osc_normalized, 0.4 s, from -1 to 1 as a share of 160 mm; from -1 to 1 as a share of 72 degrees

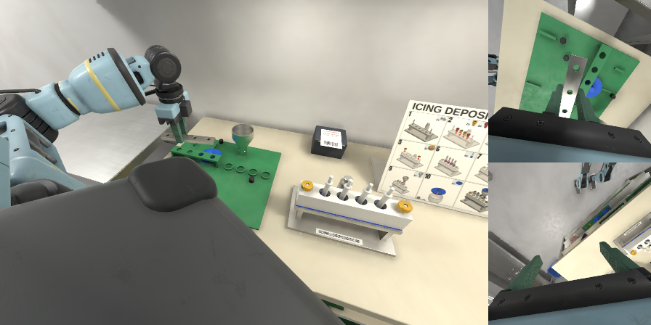R 349 -314 1305, 0 0 -100, 0 100 0, 110. L 307 569 1056, 1 1 -100, 77 64 1, 26. Base. Head 48 43. Camera 115 62 1408, 49 55 -68, 75 -67 0

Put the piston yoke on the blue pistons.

[0.000, 0.000, 0.000, 0.000, 0.000, 0.000, -1.00, 0.247, -0.523, 0.067, -0.005, -0.002, -0.020, 0.75, 0.000, 0.000, 0.000, 0.000, 0.000]
